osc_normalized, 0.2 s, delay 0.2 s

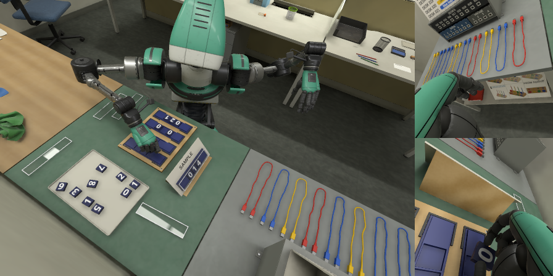R 489 -181 55, 8 6 -100, 72 69 10, 14, tips 17 26 107, 18 66 109, 6 44 63, -10 42 56, -22 42 51. L 301 459 216, 0 0 -100, -100 0 0, 96, tips 15 12 123, 21 -106 124, 4 -106 125, -13 -107 122, -28 -104 102. Base. Camera 973 -14 821, -59 8 -81, 1 100 9

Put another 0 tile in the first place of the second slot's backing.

[-0.085, 0.041, -0.048, -0.003, -0.014, 0.102, 1.00, 0.000, 0.000, 0.000, 0.000, 0.000, 0.000, 0.000, 0.000, 0.000, 0.000, 0.000, 0.000, 0.000, 0.000, 0.000, 0.000, 0.000, 0.000, 0.000, 0.000, 0.000, -1.00, 0.000, 0.000, 0.000, 0.000, 0.000, 0.000, 0.000, 0.000, 0.000, 0.000, 0.000, 0.000, 0.000, 0.000, 0.000, 0.000, 0.000, 0.000]
